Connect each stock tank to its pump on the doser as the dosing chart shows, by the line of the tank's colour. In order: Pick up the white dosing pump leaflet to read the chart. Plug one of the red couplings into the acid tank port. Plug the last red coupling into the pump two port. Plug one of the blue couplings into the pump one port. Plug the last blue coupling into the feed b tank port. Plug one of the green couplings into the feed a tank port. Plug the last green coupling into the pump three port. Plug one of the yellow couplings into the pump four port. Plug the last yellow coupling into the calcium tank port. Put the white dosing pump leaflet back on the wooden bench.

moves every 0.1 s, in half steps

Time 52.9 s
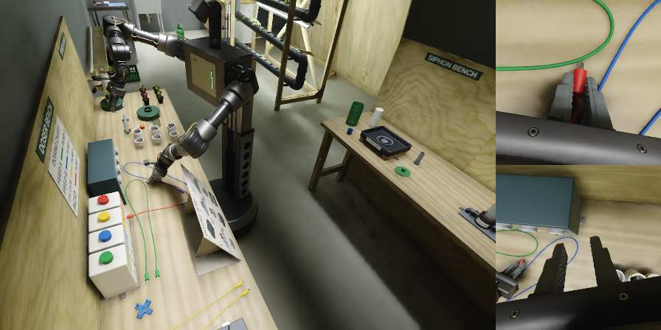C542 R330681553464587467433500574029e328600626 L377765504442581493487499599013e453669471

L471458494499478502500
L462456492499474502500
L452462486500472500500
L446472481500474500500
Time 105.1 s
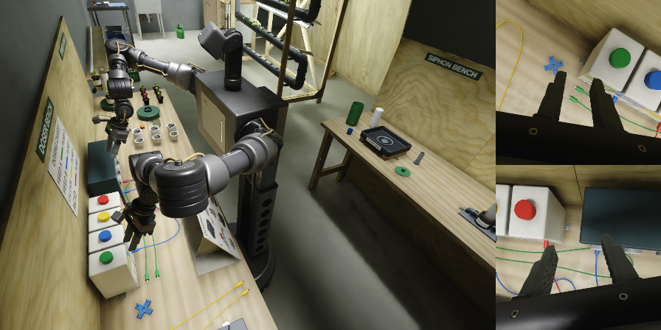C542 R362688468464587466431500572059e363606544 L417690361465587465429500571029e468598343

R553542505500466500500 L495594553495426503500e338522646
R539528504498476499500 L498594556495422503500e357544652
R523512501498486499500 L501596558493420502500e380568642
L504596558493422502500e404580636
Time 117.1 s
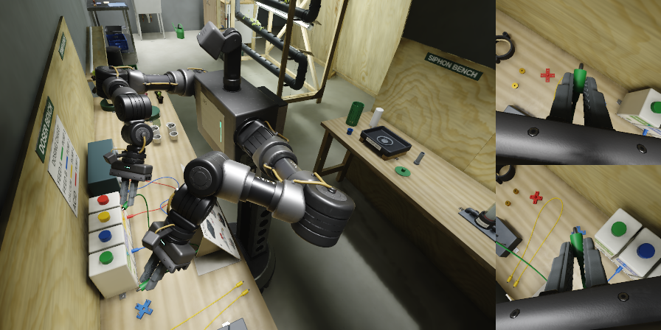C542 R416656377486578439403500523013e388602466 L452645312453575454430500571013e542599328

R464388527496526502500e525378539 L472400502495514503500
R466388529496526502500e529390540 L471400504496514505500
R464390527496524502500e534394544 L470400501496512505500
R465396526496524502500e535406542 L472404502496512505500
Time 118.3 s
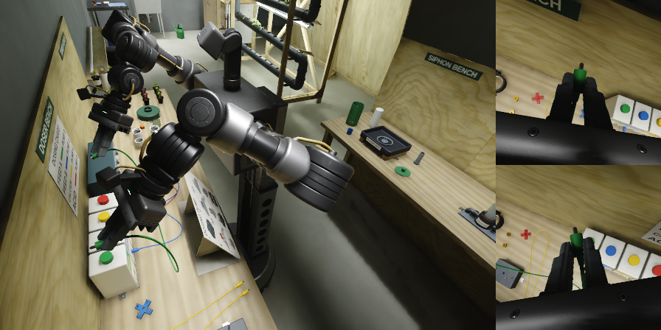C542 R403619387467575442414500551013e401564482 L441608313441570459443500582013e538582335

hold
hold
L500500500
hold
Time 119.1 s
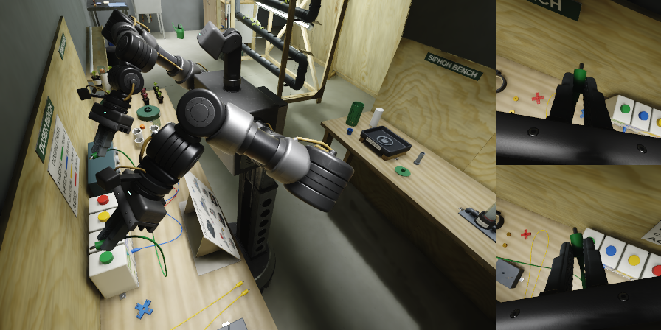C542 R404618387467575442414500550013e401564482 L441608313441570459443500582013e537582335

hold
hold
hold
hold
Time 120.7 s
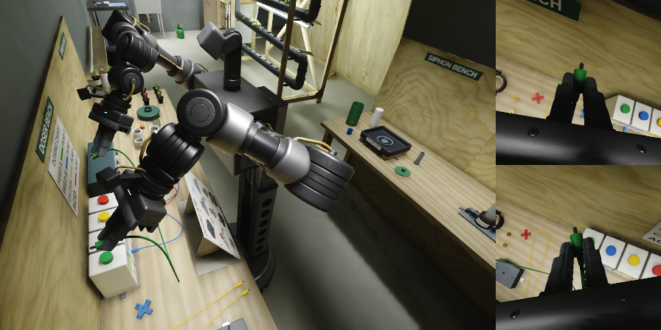C542 R404618387467575442414500550013e401564482 L441608313441570459443500582013e537582335

hold
hold
hold
hold
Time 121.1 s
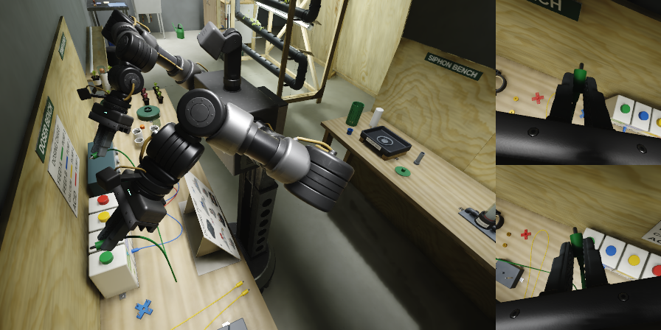C542 R404618387467575442414500550013e401564482 L441608313441570459443500582013e537582335

hold
hold
hold
hold
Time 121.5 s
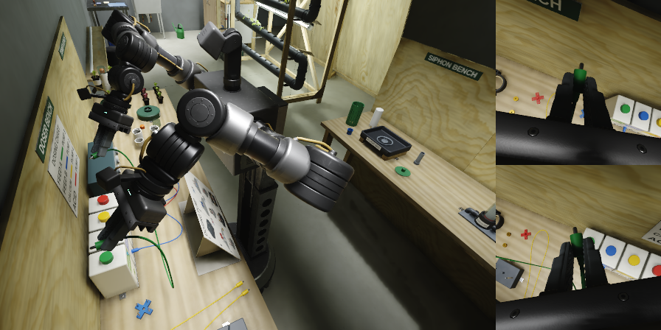C542 R404618387467575442414500550013e401564482 L441608313441570459443500582013e537582335

B494500493
B483500479
L502498504 B474501466
R508494512 B474501466
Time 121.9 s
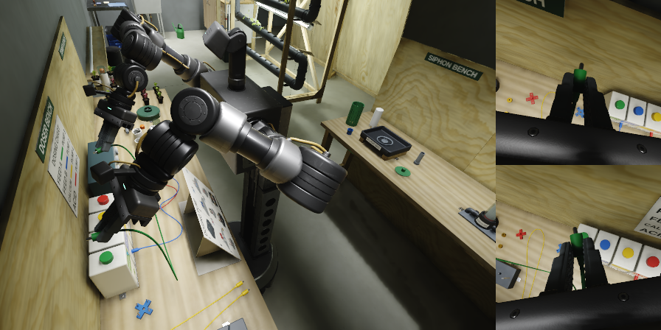C542 R404619396463575445417500556013e406564490 L436609320438570464449500586013e535582336

B484500480
R500498503 L500498503
hold
hold
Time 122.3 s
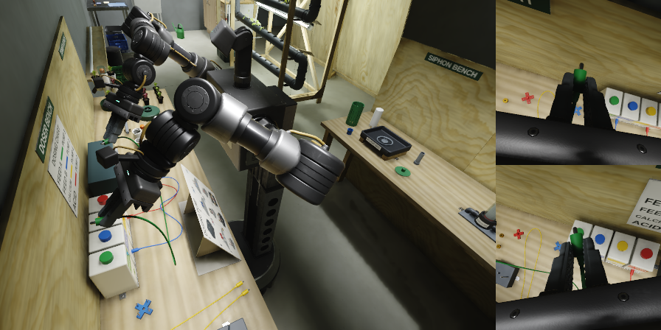C542 R405618401462575445418500558013e410564496 L436608324438570464451500587013e533582337

hold
hold
L510488516
hold
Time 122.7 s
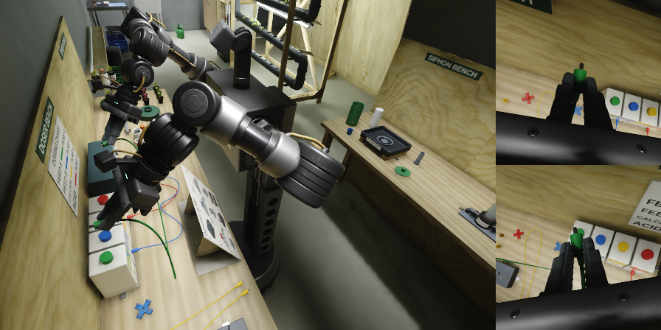C542 R405618401462574445418500558013e410564495 L437608324438569464451500587013e534582337

hold
hold
hold
hold
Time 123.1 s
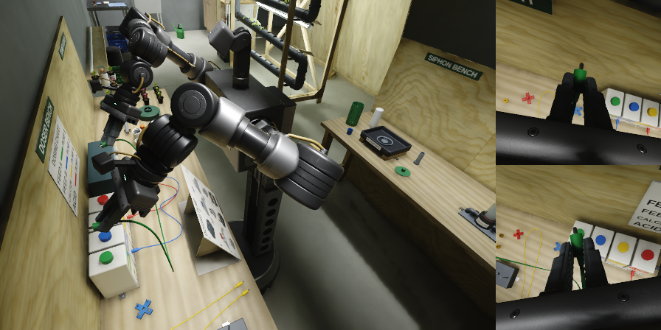C542 R404619400462575446418500558013e410564495 L436609323438570465451500587013e534582337

hold
hold
hold
R493500505 L496500502
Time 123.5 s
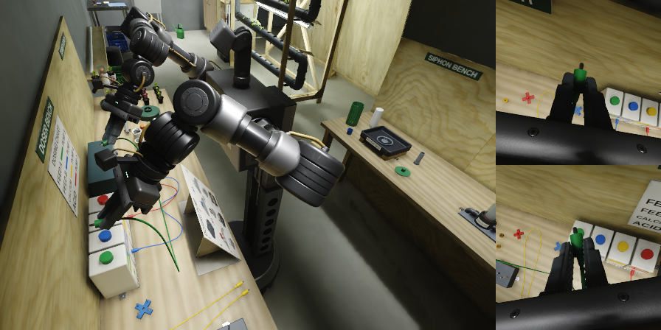C542 R405618401462575445418500558013e410564495 L436608324438570464451500587013e534582337

R487500515500502500500 L492502504
R477500533500504500500e494484535 L487502512
R468498551500506500500e492478550 L482502521
R455496572499508502500 L477500530500502500500
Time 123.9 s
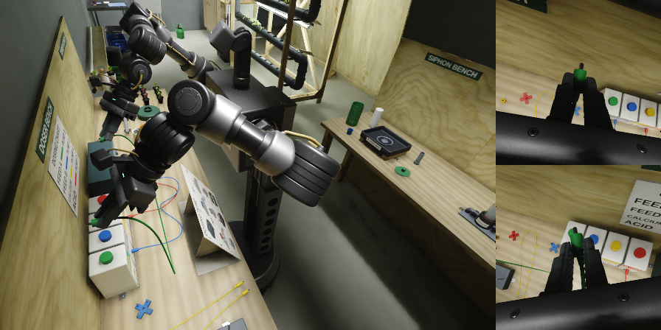C542 R400618407460574446420500560013e409562501 L434609326438570465451500587013e532580337

R445496587499510502500 L470502535
R433498598500512500500 L463504537500502500500
R428498604500512500500 L458506538500502500500e470472514
R424498609500512500500 L458506541500504500500e472466521
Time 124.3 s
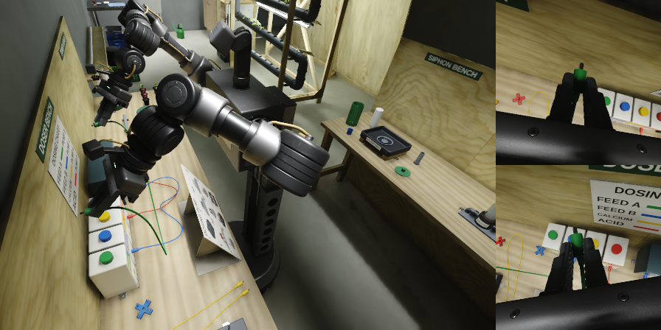C542 R388618426456574449425500566013e402562517 L426610333437570465452500588013e526577339

R427498611499512502500 L460506542e469468521
R429496613499512502500e477512608 L463504544e465476517
R429496613499512502500e494500613 L461504543500502500500e460480516
R426496610500512500500e500502609 L461504540e460482516
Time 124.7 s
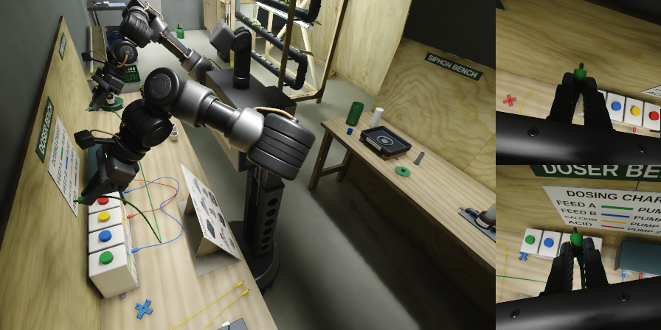C542 R374617448451573452430500571013e397564538 L419611341437570466453500588013e520571343

R426498610500514500500e498514605 L459506539500502500500e460482516
R427498609499514502500e495526600 L459506539e460484516
R426498610500514503500 L458506541500504500500e459484518
R427496611500512503500 L460506542
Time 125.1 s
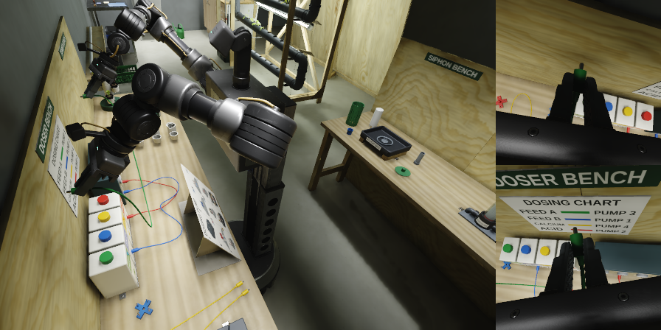C542 R359617469446572456437500577013e397568558 L411612349436570467455500589013e511568346

R426496613500512500500 L461504540
R427496611499512502500 L461506540502502501500
R426498610499514502500 L460504542
R426498610500514503500e512538573 L459506539500504500500
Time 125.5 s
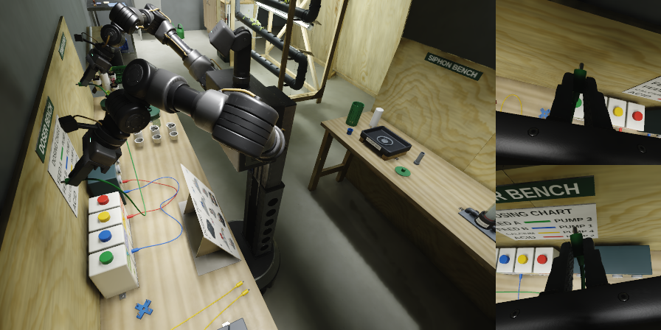C542 R345616491443571460443500582013e397576575 L403613357436570469456500590013e503566350

R427498609500514503500e517534567 L459506539
R429496610499512502500e517534561 L461506540
R429496610499512502500e515534554 L461506540499502502500
R429498613499512502500 L461506540
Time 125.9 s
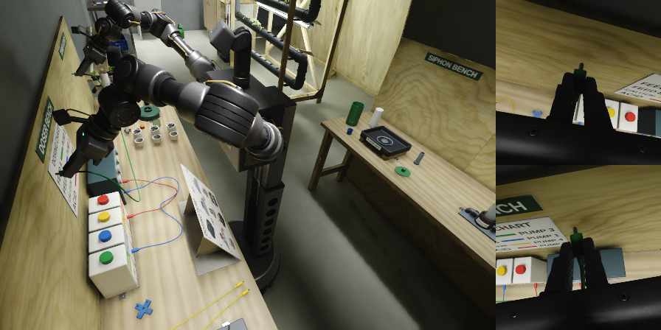C542 R332616512439571464450501586013e400583587 L396614364435569469457500590013e494564355

R431502607500514503500 L465512539500502500500
R442514595502512501500 L472526534
R454528576502510501500 L482542527501502498500
R472546555501508498500 L493560520501502498500e476514501
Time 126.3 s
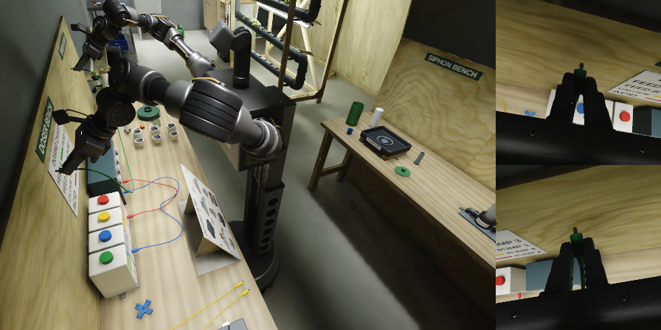C542 R321620530436570469456500590013e402590594 L390620371435570470458500591013e487564359

R489562535501506498500 L504576517503502497500e476528488
R508582515503504497500 L515592510
R523602498 L523606506504500495500
R531612484501500496500 L527614505502500494500
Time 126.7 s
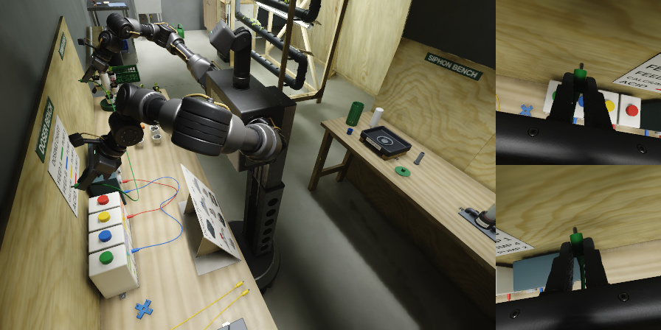C542 R323636532436572471459500591013e402598599 L393638373437572471458500591013e482571356

R537618481501500496500 L527616505502500494500
R538618480502500494500 L527616505502500494500
R541620479502500494500 L529618503502500494500e471554481
R539620478502500494500 L530618504502500494500e470558483
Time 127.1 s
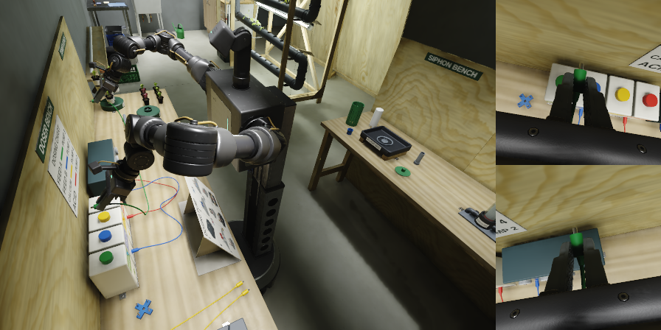C542 R330659528439574473459500591013e401607601 L398661374439574472458500591013e476581351

R539620478501500496500e488532498 L530618504e469562484
R538618480501500496500e487530494 L527616505504500495500e469568484
R538618480502498494500e483532489 L529616503e472572484
R538620480502498494500e479538485 L529616503502500494500
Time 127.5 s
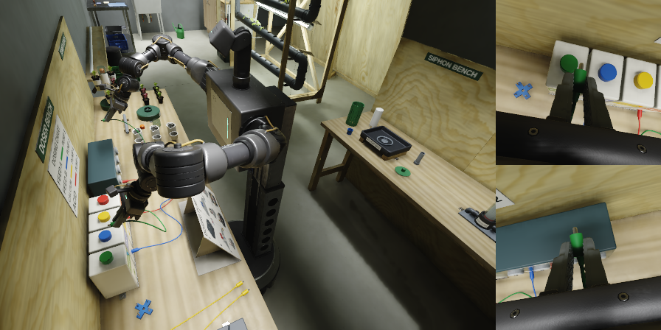C542 R337683524442577474459500591013e398613600 L404684375441577473458500591013e470594349

R539620478502500494500e477536478 L530618504502500494500
R541620479501500496500 L529618506
R538618480501500496500 L527618505503500497500
R538616480501500496500e478562476 L527614505503500497500
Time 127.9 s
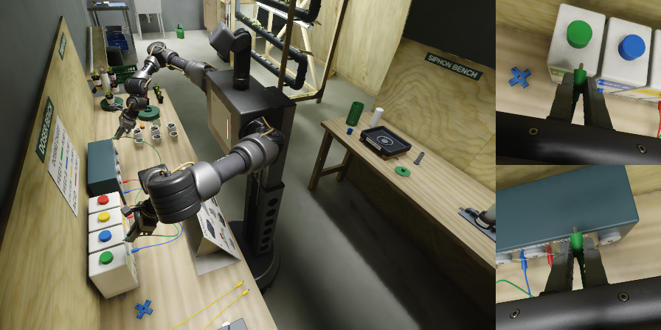C542 R344706520444579475459500591013e393621595 L409706376444579474458500591013e466611346

R534614481501500496500 L526612503502500494500e506602484
R530610483503500497500 L523608504e518612481
R523606485503500497500 L517604501503502497500e531610482
R516598487 L511596499e529592488
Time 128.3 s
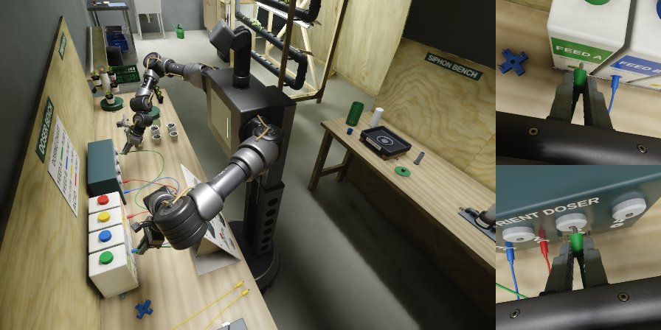C542 R349727517446581476459500591013e388633589 L413728376446581475459500591013e468632343

R509592489 L504590498
R500582494 L497582497500500500500
R495580496 L494578498e515566504
R493572496 L491572498e517564504
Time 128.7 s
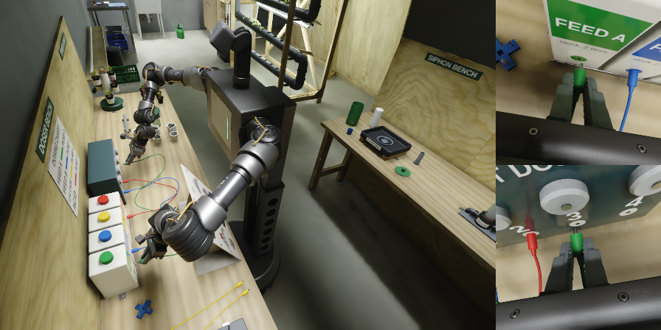C542 R349744516446581476459500591013e386643583 L413744376447581475459500591013e471646343

R493564496 L493564496e515556507
R494552495e500538482 L494552495e506540508
R495542496 L497542497e498528512
R497530500 L497528500
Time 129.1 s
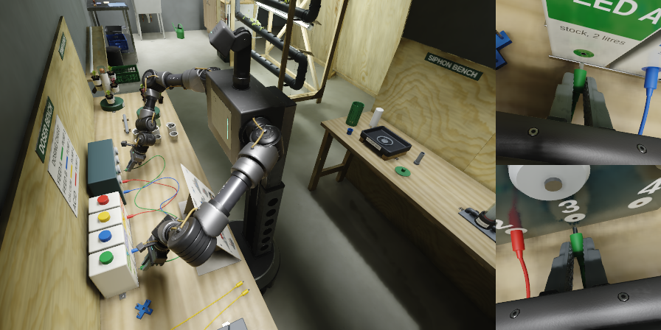C542 R348754515446581476459500591013e386651579 L411754375447581476459500591013e473654345

R497518500 L499518502
R500510500 L499508502
hold
hold
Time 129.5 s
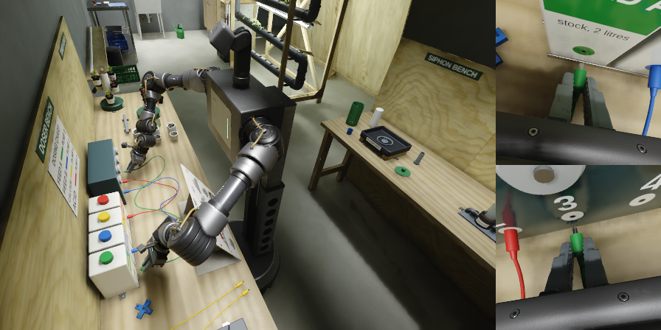C542 R348756515446581476459500591013e386652578 L411755375446581476459500591013e472656345

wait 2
R497498500 L497500497
R494498498 L494500498
R490498494500498497500 L490500494
R484498491 L485498493
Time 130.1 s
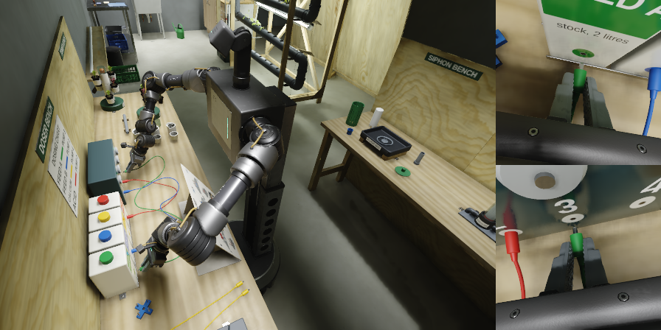C542 R347755514447581476458500591013e386652578 L410755374446581476459500591013e472656346

R481498492 L482498490
R482500493 L481498492
R487500494 L484500491
R488498493 L487498494
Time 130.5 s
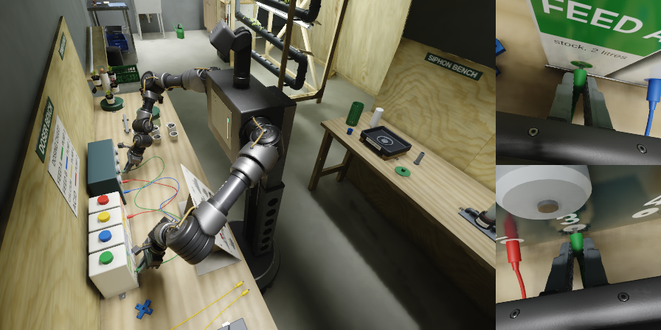C542 R344755514448582476458500591013e385652576 L407755373447581476459500591013e471655346

hold
R488500493
hold
hold
L488498495
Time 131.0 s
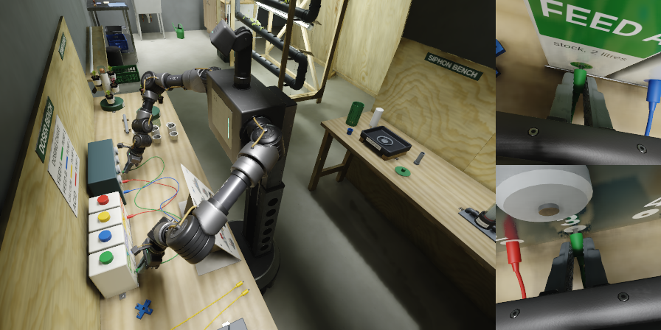C542 R344755513448582476458500591013e385652576 L407755373447582476459500591013e471655346

L485498493
L479496490499498504500
L475494489498498506500
L469492487496498507500
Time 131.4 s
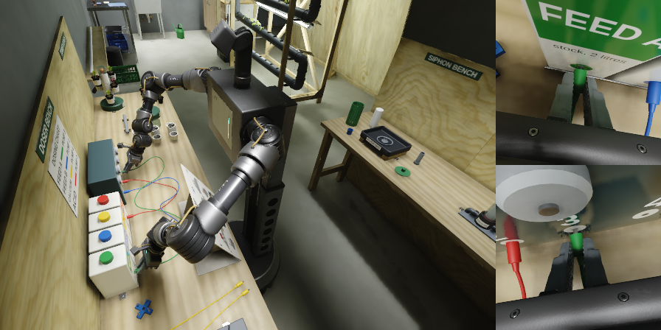C542 R344755513448582476458500591013e384652576 L407755373447582476459500591013e470655346

L466492485
R490498494 L466490485
L470490486498498509500
L473490488
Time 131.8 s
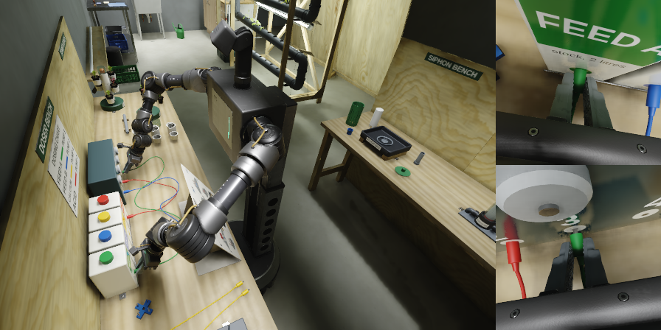C542 R344755513448582476458500591013e384652575 L406755372447582476459500591013e470655347

R488498493 L478492489
R485498493 L484494491498498506500
R484496491 L488496495
R478496489498502506500 L493496496499498504500
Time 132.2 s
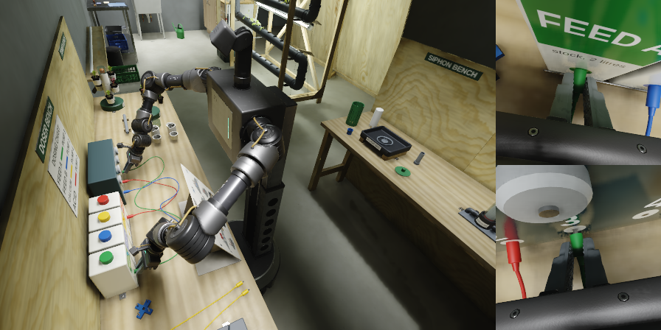C542 R344755513449582476458500591013e384651576 L406755372447581476459500591013e470656347

R472494487496502507500 L496498499
R468492486495502509500
R463490485 L496498499499500502500
R460490482495502509500 L496498499
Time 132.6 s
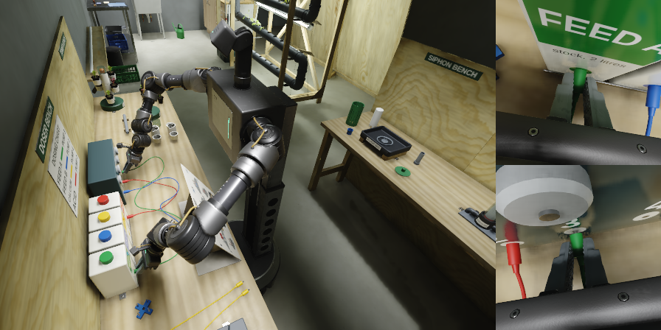C542 R344755513449582476458500591013e384652575 L406755372446581476459500591013e470656347

hold
R464490483
R470492486495502509500
R478494489
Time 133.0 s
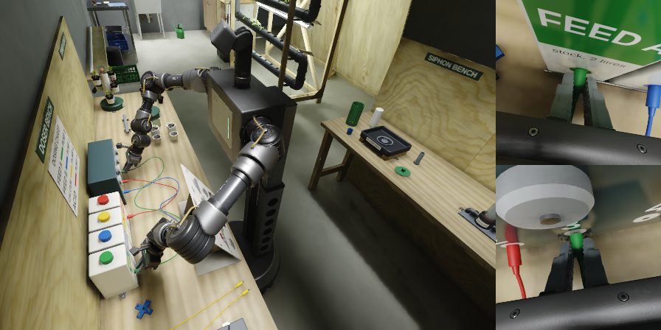C542 R343755513449582476458500591013e384652575 L406755372446581476459500591013e471656347

R484496491496502507500
R488496493498502506500
R491498495497502503500
L497498497
hold
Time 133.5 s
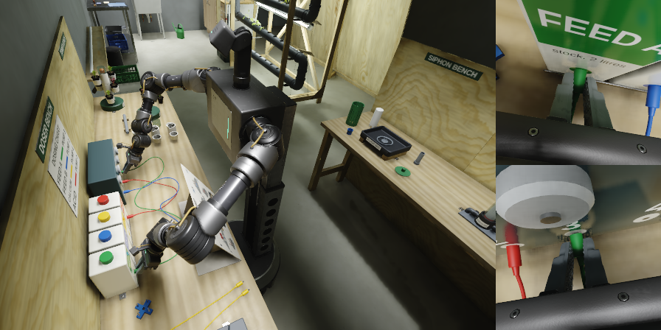C542 R343755513448582476458500591013e384652576 L406755372447581476459500591013e471656346

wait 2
R491496495 L496498499
R488496493 L497498497
R482494490499500504500
R476490488498500506500
R470488486496500507500
